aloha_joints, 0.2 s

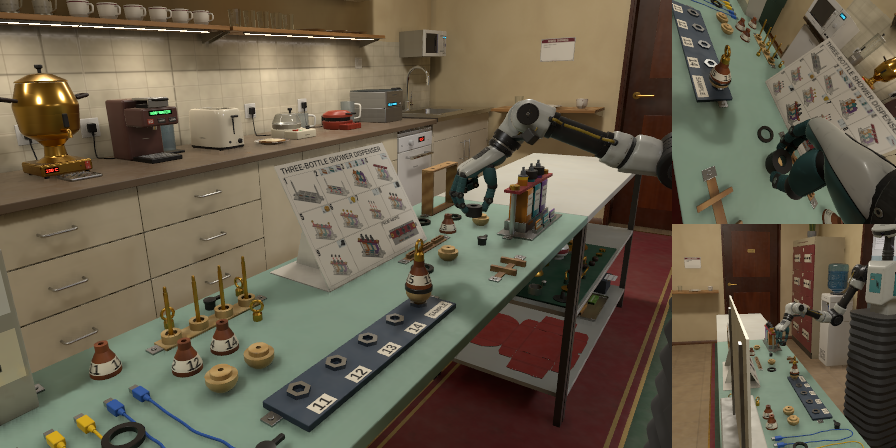R joints 14 21 98 33 -76 -19, 505 -304 152, 0 -1 -100, 93 38 0, 29, tips 15 25 124, 24 69 125, 6 68 125, -10 42 56, -22 42 51. Torso joints 459. Base. Camera 348 835 459, 39 -87 -29, -92 -40 -3
[0.238, 0.358, 1.713, 0.572, -1.327, -0.326, 0.30, 0.015, 0.025, 0.124, 0.024, 0.069, 0.125, 0.006, 0.068, 0.125, -0.010, 0.042, 0.056, -0.022, 0.042, 0.051, 0.459, 0.000, 0.000, 0.000]

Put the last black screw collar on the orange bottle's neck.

[0.193, 0.556, 1.733, 0.747, -1.279, -0.280, 0.15, 0.017, 0.045, 0.118, 0.022, 0.058, 0.122, 0.006, 0.058, 0.121, -0.011, 0.044, 0.055, -0.022, 0.042, 0.051, 0.459, 0.000, 0.000, 0.001]
